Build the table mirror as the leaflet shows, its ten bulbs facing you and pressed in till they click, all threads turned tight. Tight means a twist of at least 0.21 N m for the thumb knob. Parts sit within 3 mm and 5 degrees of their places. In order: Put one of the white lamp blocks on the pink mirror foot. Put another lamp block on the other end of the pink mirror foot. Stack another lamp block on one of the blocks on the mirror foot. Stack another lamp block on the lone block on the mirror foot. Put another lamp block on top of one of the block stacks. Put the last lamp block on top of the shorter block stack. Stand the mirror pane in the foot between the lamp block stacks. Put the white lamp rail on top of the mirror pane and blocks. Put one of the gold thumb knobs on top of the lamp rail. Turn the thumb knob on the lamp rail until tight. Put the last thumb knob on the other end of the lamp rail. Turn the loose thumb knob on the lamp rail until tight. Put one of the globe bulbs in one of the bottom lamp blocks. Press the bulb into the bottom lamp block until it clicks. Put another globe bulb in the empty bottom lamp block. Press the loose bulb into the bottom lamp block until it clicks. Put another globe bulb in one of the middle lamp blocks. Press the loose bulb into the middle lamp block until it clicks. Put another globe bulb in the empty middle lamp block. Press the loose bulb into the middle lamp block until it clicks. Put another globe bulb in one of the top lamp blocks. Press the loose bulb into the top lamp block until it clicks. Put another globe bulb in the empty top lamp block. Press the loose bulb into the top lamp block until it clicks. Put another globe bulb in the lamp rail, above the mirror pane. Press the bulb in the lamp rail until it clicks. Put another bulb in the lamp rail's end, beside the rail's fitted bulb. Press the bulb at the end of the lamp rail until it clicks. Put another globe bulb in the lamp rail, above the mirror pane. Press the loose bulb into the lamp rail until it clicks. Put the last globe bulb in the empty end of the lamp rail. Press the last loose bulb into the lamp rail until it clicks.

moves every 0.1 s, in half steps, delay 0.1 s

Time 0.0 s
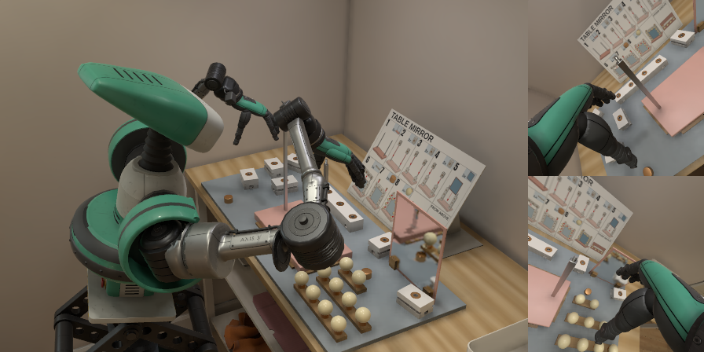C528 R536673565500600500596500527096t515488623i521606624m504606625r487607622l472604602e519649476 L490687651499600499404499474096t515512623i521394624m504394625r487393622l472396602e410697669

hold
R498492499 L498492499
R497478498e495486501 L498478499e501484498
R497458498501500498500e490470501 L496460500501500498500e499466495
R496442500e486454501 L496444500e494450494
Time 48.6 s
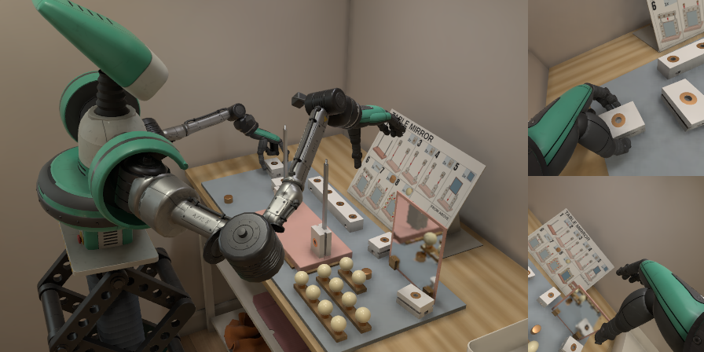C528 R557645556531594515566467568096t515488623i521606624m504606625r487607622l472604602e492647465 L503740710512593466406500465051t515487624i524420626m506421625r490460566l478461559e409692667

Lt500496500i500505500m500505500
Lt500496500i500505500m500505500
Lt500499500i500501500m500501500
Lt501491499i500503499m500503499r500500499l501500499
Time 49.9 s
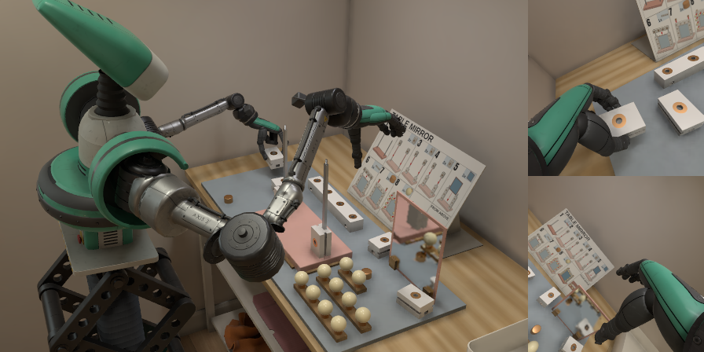C528 R557645556531594515566467568096t515488623i521606624m504606625r487607622l472604602e492647465 L503725707514596474404506472042t515483625i524426625m507426625r491460559l479460554e401691669

L501384423555542477500
L501384423555542477500t502477495r499499499l500499499
L499386422555544477500
L498386424555544477500
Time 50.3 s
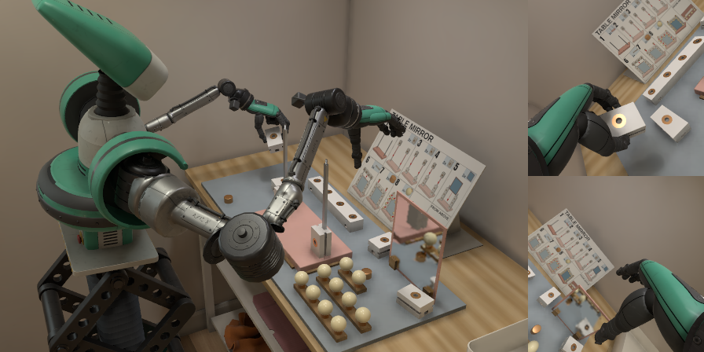C528 R557645556531594515566467568096t515488623i521606624m504606625r487607622l472604602e492647465 L503702693526596506404526506042t515483624i524426625m506426625r490459557l478459552e392690671

L498388424556544475500r500499499l500499499e486484511
L499390422556544475500
L499394418558542476500
L500404411557542478500
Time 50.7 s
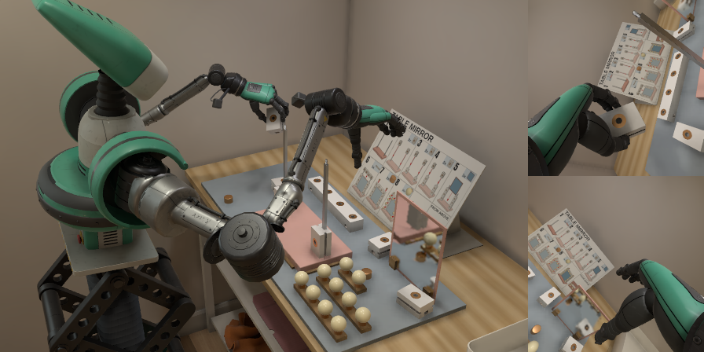C528 R557645556531594515566467568096t515488623i521606624m504606625r487607622l472604602e492647465 L504679678547583531416531545042t515483624i524426625m506426625r490458556l478458551e390686674

L501412403555542477500
L503422395552542478500
L503434386552540478500
L502452384550538479500e532494502
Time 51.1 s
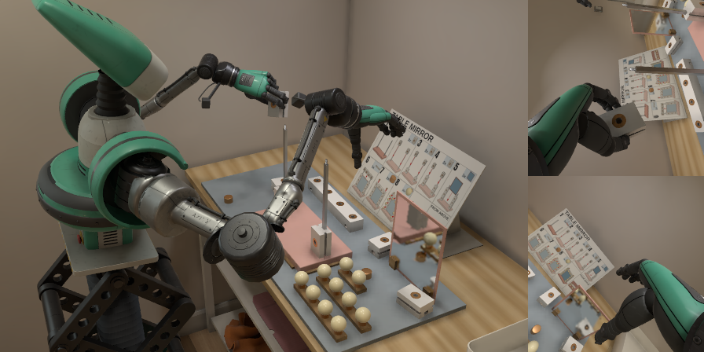C528 R557645556531594515566467568096t515488623i521606624m504606625r487607622l472604602e492647465 L505661659568560542437519576042t515483624i524426625m506426625r490458556l478458551e393682677

L503468386547536480500
L502488410535528486500
L501512450519516491500
L501524483
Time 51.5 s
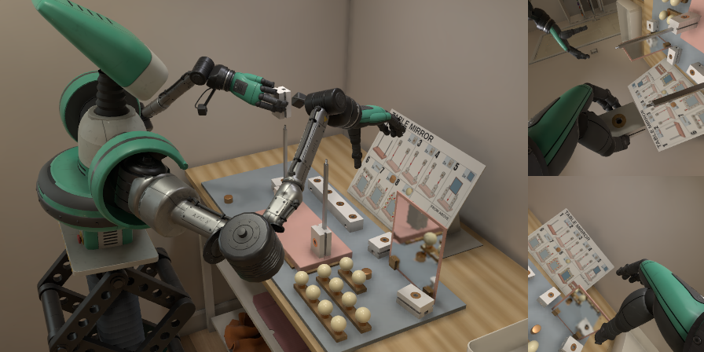C528 R557645556531594515566467568096t515488623i521606624m504606625r487607622l472604602e492647465 L506656639583538540457500590042t515483624i524425625m506426625r490458556l478458551e397682676

hold
hold
hold
hold
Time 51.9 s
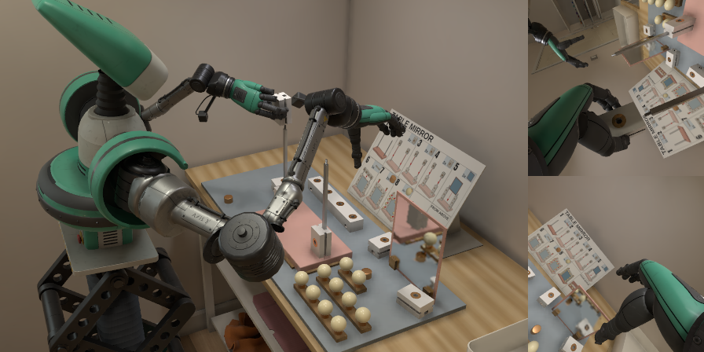C528 R557645556531594515566467568096t515488623i521606624m504606625r487607622l472604602e492647465 L506658638584538539458500591042t515483624i524425625m506426625r490458556l478458551e396683676

L500502500
L500504500499500502500
L500506500498500504500
L501508498499500506500
L501510498
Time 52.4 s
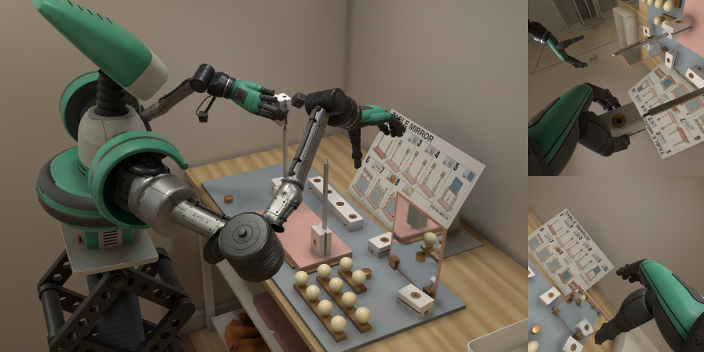C528 R557645556531594515566467568096t515488623i521606624m504606625r487607622l472604602e492647465 L506659638583539539458500591042t515483624i524425625m506426625r490458556l478458551e397683676

L501510498
L498512499
L498510499
L498510499
